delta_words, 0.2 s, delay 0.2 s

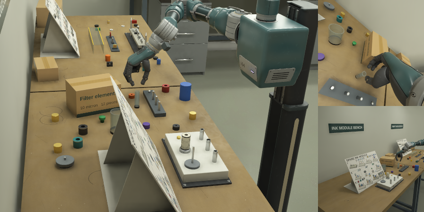R -51 695 1675, 0 100 0, -98 0 -19, 25, tips 15 27 124, 24 67 125, 7 67 125, -10 40 66, -21 39 59. Base. Camera 803, 2 43 90, 100 -5 0

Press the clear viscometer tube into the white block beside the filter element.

R right 1 down 22 near 2 tipaway 0t500500500i501500500m500499500r500500500l499500500 B500500500
